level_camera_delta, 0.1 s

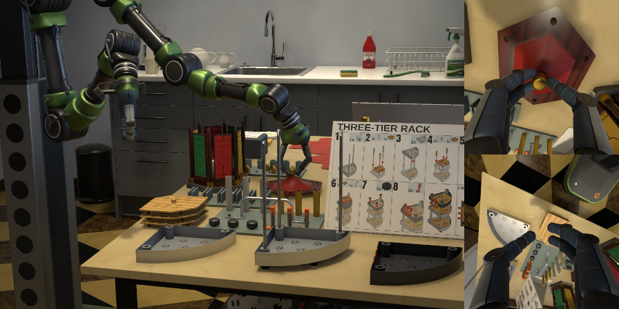R -273 376 1881, 0 100 0, -22 0 98, 19, tips 0 -18 145, 12 18 147, -12 17 146. L 178 576 2249, -6 100 0, 100 6 -5, 14, tips 0 15 145, 12 -16 146, -12 -15 146. Base. Camera 639, -1 22 97, 100 2 0

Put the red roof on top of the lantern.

R500500500500500500501t500500500i500500500m500500500 L500461500500500500486t500486494i500512496m500510496 B500500500
